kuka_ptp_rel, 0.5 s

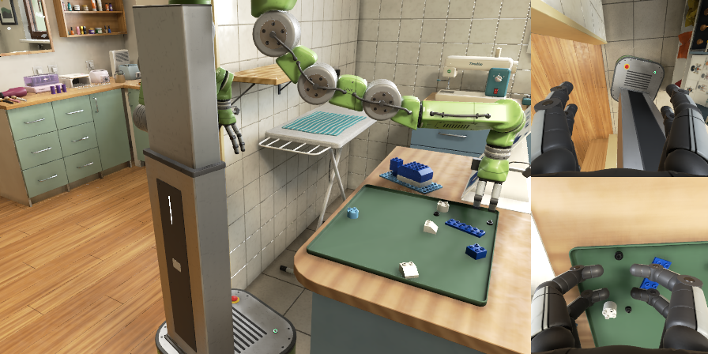R joints 56 41 24 25 144 110 -106, 406 -682 51, -1 1 -100, -97 -25 0, 32, tips 18 -27 131, 18 21 131, -18 23 131, -18 -22 131. L joints 1 -55 27 141 118 150 -143, 193 198 78, 0 0 -100, 18 -98 0, 126, tips 18 74 147, 18 -74 147, -18 -74 147, -18 74 147. Torso joints 758. Base. Camera -705 -986 549, 63 68 -38, 73 -69 -1

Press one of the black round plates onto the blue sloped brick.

R: PTP_REL {A1 0.33, A2 1.51, A3 -1.86, A4 -0.84, A5 0.86, A6 -1.52, A7 0.00}
R: GRIP(22.3)
R: SET_thumb({thumb_x 0.0, thumb_y 3.8, thumb_z -2.1})
R: SET_index({index_x 0.0, index_y -4.7, index_z -2.3})
R: SET_middle({middle_x 0.0, middle_y -3.7, middle_z -2.4})
R: SET_ring({ring_x 0.0, ring_y 4.1, ring_z -2.4})
L: PTP_REL {A1 -0.28, A2 0.01, A3 0.00, A4 0.01, A5 -0.09, A6 0.07, A7 0.20}
